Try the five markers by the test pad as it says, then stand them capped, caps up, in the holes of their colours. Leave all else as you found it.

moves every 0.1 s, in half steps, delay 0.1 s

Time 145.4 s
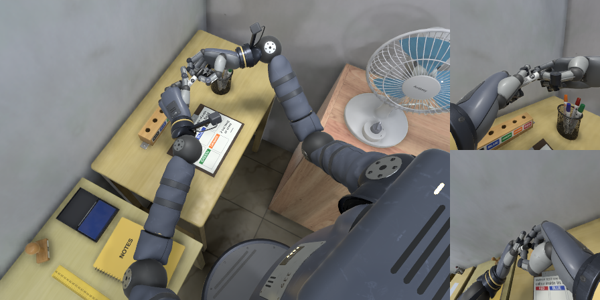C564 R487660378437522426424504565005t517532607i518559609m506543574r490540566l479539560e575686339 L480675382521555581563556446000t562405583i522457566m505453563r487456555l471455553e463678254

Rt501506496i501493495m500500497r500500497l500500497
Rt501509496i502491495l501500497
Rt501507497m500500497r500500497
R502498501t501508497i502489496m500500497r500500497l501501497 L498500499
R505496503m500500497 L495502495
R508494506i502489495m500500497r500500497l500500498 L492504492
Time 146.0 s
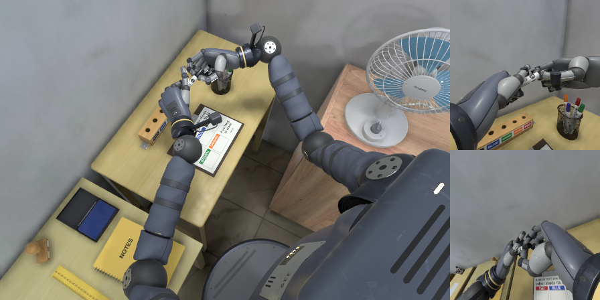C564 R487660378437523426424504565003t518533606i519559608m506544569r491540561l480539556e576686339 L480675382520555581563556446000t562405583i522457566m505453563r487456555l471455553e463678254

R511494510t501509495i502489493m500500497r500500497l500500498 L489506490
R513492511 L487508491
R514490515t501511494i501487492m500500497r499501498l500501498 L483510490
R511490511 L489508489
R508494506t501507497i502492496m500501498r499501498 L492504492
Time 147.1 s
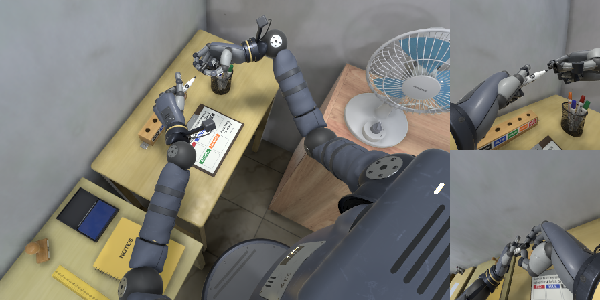C564 R491658381437523426424504565002t517534606i519557609m506545562r490543556l478542551e577684341 L477677378521555581563556446000t562405582i522457566m505453563r487456555l471455553e460680250

L500506500497502505500
L502512501495502512500
L505522503491504519500e486484508
L507530504486504526500e482478511
L507534504484506531500
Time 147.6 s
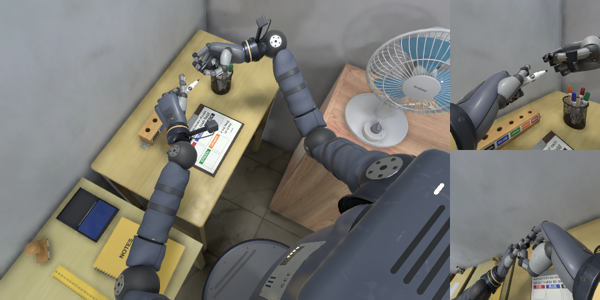C564 R491658381437522426424504565002t517534607i519557609m506545562r490543556l478542551e577684341 L477680379516561578556559442000t562405582i522457566m505453563r487456555l471455553e459678251

L509536504482506534500
L509538504482506534500
L511538503482508534500
L509536504482508534500
L511536503484506533500
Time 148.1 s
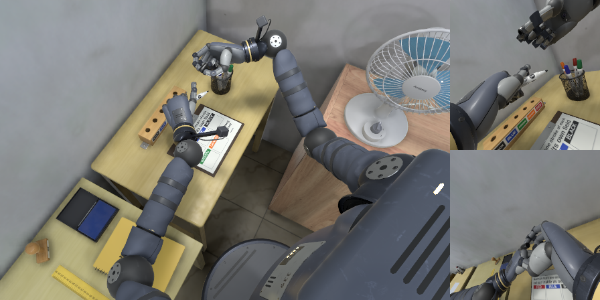C564 R491658381437522426424504565002t517534607i519557609m506545562r490543556l478542551e577684341 L479691379499575566532563429000t562405582i522457566m505453563r487456555l471455553e456672255

L512538505484506533500e504478524
L512540505482506534500e505476526
L509538504482506534500e509480527
L511538503482506534500e515484525
L511538503482506534500e519484526
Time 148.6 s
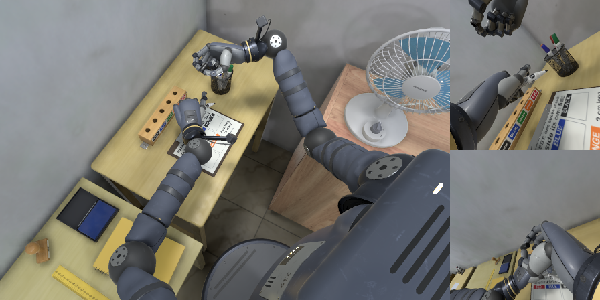C564 R491658381437522426424504565002t517534607i519557609m506545562r490543556l478542551e577684341 L481702380477581554509557418000t562405582i522457566m505453563r487456555l471455553e458667261

L511538503484506531500
L509536504485506529500
L507530504486506526500
L507520502490504517500
L504510499496502507500
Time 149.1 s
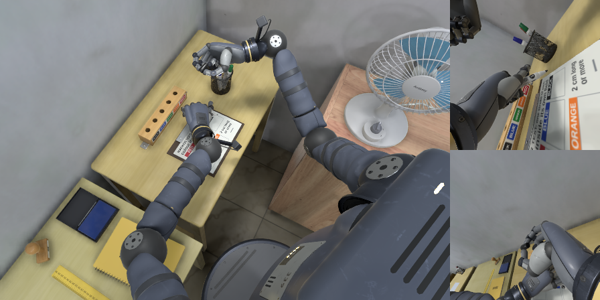C564 R491658381437522426424504565002t517534607i519557609m506545562r490543556l478542551e577684341 L483711381458579544490545411000t562405582i522457566m505453563r487456555l471455553e464664268

L499504498499500502500
hold
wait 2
L500502500
L500508500
L499514498
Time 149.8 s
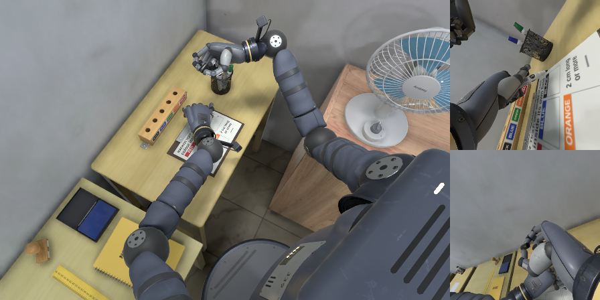C564 R491658381437522426424504565002t517534607i519557609m506545562r490543556l478542551e577684341 L483713381456579543489543411000t562405582i522457566m505453563r487456555l471455553e465664268

L499518496
L498516492
L495512489
L491506484
Rt501504499i501493496 L488504478
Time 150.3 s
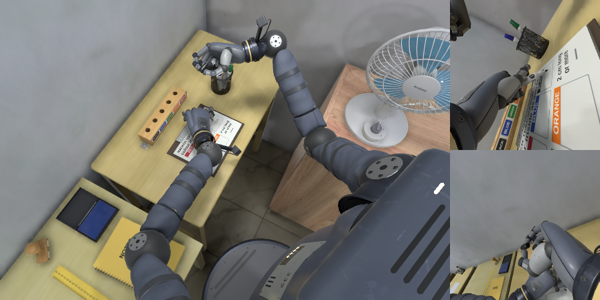C564 R491658381437522426424504565002t517534607i519557609m506545562r490543556l478542551e577684341 L482716379457579544489544411000t562405582i522457566m505453563r487456555l471455553e465666267

L486502477
L486502477
L486500479
L489494480
L492482486
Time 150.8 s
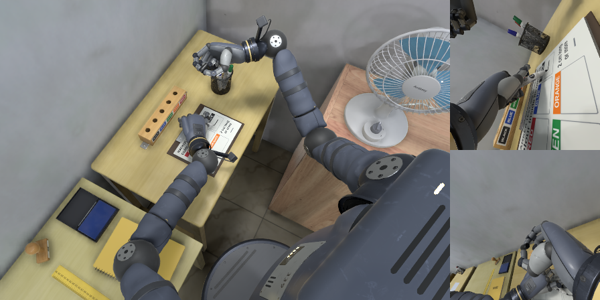C564 R491658381437522426424504565003t518533607i518557608m506545562r490543556l478542551e577684341 L479716373457579543489543411000t562405582i522457566m505453563r487456555l471455553e460668262

L494466491501500498500
L495456497506498490500
L496454499510496483500
L497456503514494476500
L495460503515494469500
